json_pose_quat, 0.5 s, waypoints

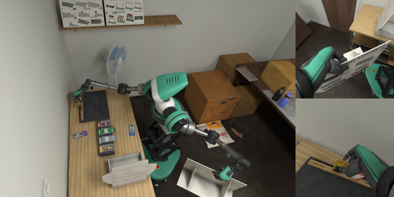R 666 -527 128, 10 25 -96, 96 -28 3, 13, tips 15 27 124, 16 67 125, 7 44 74, -10 40 66, -21 40 59. L -16 624 228, 4 -56 -83, -83 -47 28, 0, tips 15 -40 124, 22 -52 126, 5 -52 125, -13 -50 121, -27 -47 108. Base. Camera 771 893 1553, -37 -60 -71, -88 46 7
{"right": {"position": [0.666, -0.527, 0.128], "rotation": [0.069, -0.790, -0.598, -0.114], "gripper": 0.013, "thumb": [0.015, 0.027, 0.124], "index": [0.016, 0.067, 0.125], "middle": [0.007, 0.044, 0.074], "ring": [-0.010, 0.040, 0.066], "little": [-0.021, 0.040, 0.059]}, "left": {"position": [-0.016, 0.624, 0.228], "rotation": [0.248, 0.845, -0.448, 0.152], "gripper": 0.000, "thumb": [0.015, -0.040, 0.124], "index": [0.022, -0.052, 0.126], "middle": [0.005, -0.052, 0.125], "ring": [-0.013, -0.050, 0.121], "little": [-0.027, -0.047, 0.108]}, "base": [0.000, 0.000, 0.000]}

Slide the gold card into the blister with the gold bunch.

{"right": {"position": [0.666, -0.527, 0.129], "gripper": 0.004, "thumb": [0.015, 0.034, 0.124], "index": [0.015, 0.061, 0.125], "little": [-0.022, 0.040, 0.059]}, "left": {"position": [-0.016, 0.625, 0.228], "rotation": [0.249, 0.845, -0.449, 0.152], "thumb": [0.019, -0.067, 0.111], "index": [0.019, -0.033, 0.116], "middle": [0.005, -0.050, 0.124], "ring": [-0.012, -0.049, 0.120], "little": [-0.027, -0.046, 0.108]}}
